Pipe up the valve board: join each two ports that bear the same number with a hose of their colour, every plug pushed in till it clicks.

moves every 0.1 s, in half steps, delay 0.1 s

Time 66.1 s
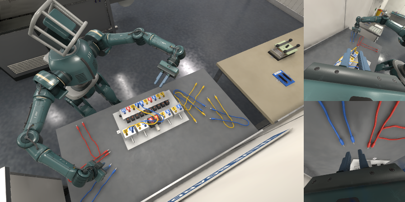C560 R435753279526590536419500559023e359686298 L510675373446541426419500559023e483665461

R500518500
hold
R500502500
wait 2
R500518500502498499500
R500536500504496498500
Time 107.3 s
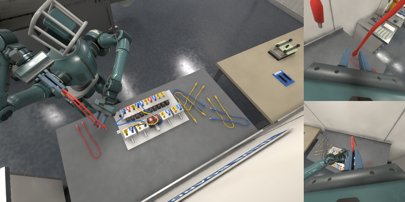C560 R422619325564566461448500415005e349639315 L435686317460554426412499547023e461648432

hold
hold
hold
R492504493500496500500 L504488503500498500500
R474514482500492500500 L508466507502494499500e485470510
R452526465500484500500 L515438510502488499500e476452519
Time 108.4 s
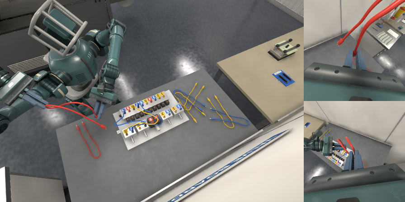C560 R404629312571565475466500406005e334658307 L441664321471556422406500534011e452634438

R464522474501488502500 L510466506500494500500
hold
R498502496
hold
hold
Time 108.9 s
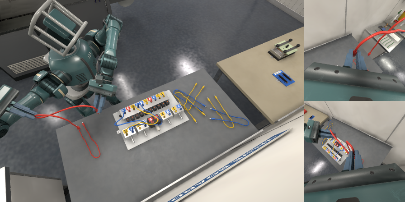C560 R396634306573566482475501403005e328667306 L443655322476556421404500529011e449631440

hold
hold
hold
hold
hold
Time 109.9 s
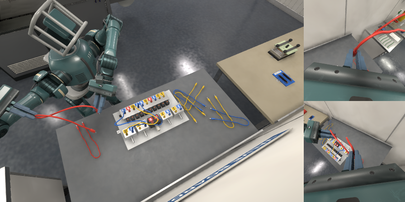C560 R396634306573566482475501403005e328667306 L443655322476556421404500529011e449631440

hold
hold
hold
hold
hold
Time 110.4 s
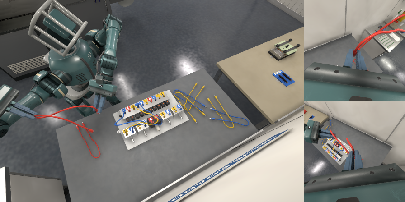C560 R396634306573566482475501403005e328667306 L443655322476556421404500529011e449631440

hold
hold
R476506502499500498527
R452512503
R443512503499500498500
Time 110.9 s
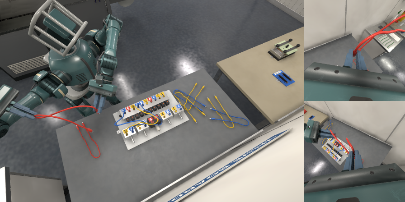C560 R393635306573565482475501403011e325669306 L443655322476556421404500529011e449631440

R449512502499500498500
R456512503
R456510503e472520508
R458510502499500498500e468516512
R472526494498492488500e468550508 L501488502500498500500
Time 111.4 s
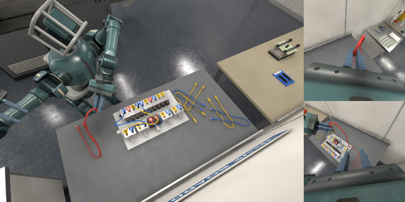C560 R380638307574564481475500403032e319675308 L443655322476556421404500529011e449631440

R506560481496474471500 L504468503500494500500
R535588468495462457500e455650526 L508440502500488500500
R549596465496458454500e441646552 L511416503500484500500
R550596466498456458500 L514398509500482500500
R550596466502456465500 L515396510500480500500
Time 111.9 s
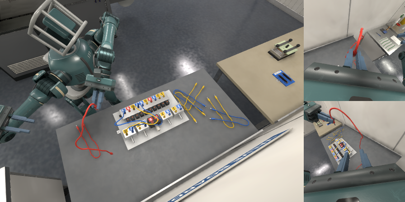C560 R385656301592539502502501400032e307706316 L445641323483557419402500520011e442627439

R552598466503456476500 L513408507498482501500
R551604464502456487500e505520504 L508436502498488501500
R547604466500458496500e511492487 L505464502500494500500
R546602467498458501500e514462475
R539590470497464504500e517446468 L500496500
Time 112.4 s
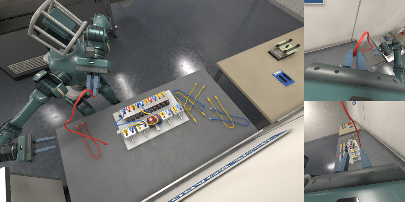C560 R397680293590524536537500407032e307711318 L447624325492556418400500509011e436627435

R527564479497474504500e521452471
R516536487496486502500e515466481
R506516494e505484493
L501500502
hold
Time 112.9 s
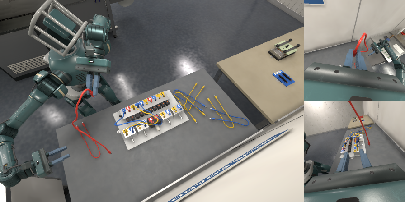C560 R403695288580527553555500417032e310701312 L447623325492557418400500509011e436627434

hold
hold
hold
hold
hold
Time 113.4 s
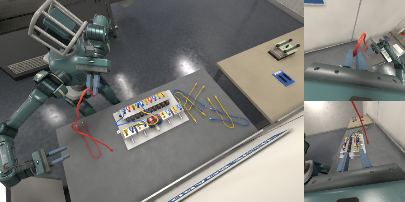C560 R403695288581527553555500416032e310701312 L447623325492557418400500509011e436627434

hold
hold
hold
hold
hold
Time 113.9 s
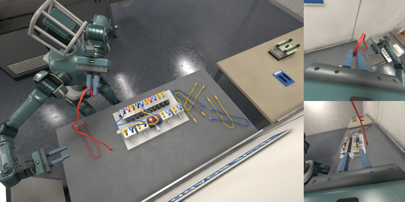C560 R403695288581527553555500416032e310701313 L447623325492557418400500509011e436627434

hold
hold
hold
hold
hold
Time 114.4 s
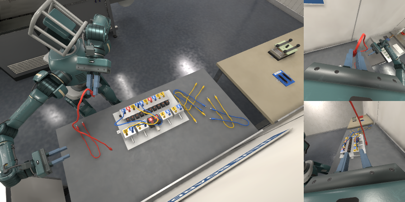C560 R403695288581527553555500416032e310701313 L447623325492557418400500509011e436627434

hold
hold
hold
hold
hold
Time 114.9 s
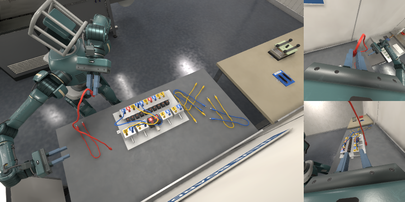C560 R403695288581527553555500416032e310701313 L447623325492557418400500509011e436627434

hold
hold
hold
hold
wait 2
R523514501501504502500
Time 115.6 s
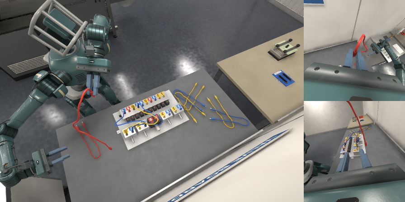C560 R403695288581527553555500416032e310701313 L447623325492557418400500509011e436627434

R551530502499510503500e502480495
R582548506497518504500e504466491
R602560509498522505500e513460486
R610564514498522505500e528456476
R607558518497518504500e542456473
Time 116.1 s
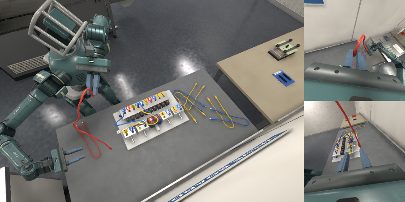C560 R424707290586531540542501409032e314693309 L447623325492557418400500509011e436627434

R587544519
R564528518498506501500
R536514512
R515504508
R504500503
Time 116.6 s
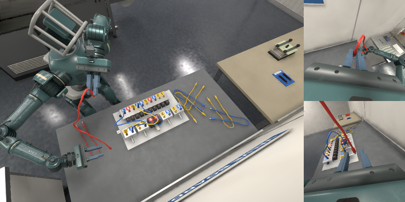C560 R438714294588532535537500407032e322687305 L447623325492557418400500509011e436627435

hold
hold
R514510509
R529518516501500502500
R538522520499500503500
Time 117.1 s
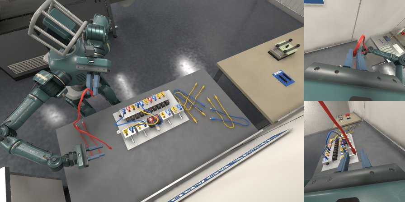C560 R441716295588532535537500407032e324686304 L447623325492557418400500509011e436627435

R537518519e531496486
R530514514
R520510508
R511502503500500500500
hold
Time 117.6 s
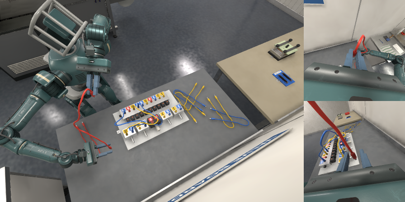C560 R448720298587533535537500407032e330685302 L447623325492557418400500509011e436627434

hold
hold
R500500500500500500468
hold
hold
hold
